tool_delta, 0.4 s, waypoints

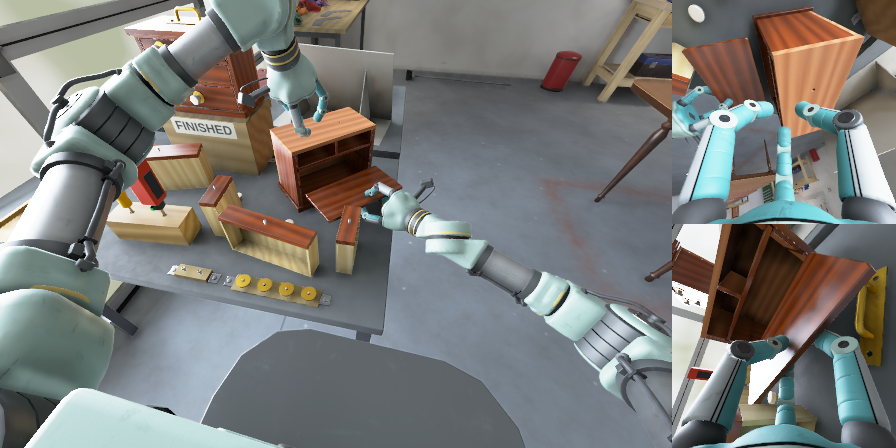R 84 454 521, -55 22 80, 13 97 -19, 17, tips 0 -2 144, 18 15 147, -18 16 147. L -63 281 564, 16 91 38, -83 -8 55, 30, tips 0 23 147, 20 -11 147, -20 -11 147. Base. Head 13 47. Camera 1322, 0 73 68, 100 0 0

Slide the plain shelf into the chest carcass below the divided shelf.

R500499499501500500485t500521484i492479493m507479493 L460503524496498565501t500500500i499500499m500500499 B500500500
